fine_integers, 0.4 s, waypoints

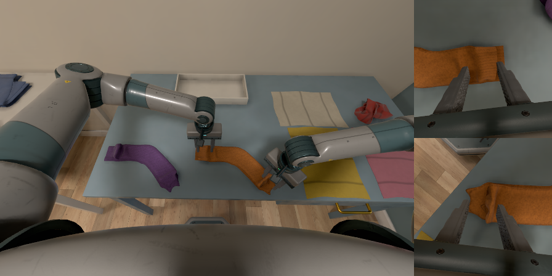R 335 -259 878, 0 0 -100, 83 56 0, 50. L 482 9 879, 0 0 -100, 1 100 0, 50. Base. Head 0 58. Camera 124 -2 1547, 53 0 -85, 0 -100 0
33535,-25886,87836,-14655,-27739,-6,5027,48153,889,87881,-119,-31386,-15,5033,0,0,0,4,10115

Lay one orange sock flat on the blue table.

33595,-25876,90989,-14653,-27727,-10,5027,48157,795,91011,-131,-31387,-17,5033,13,-4,0,23,10109
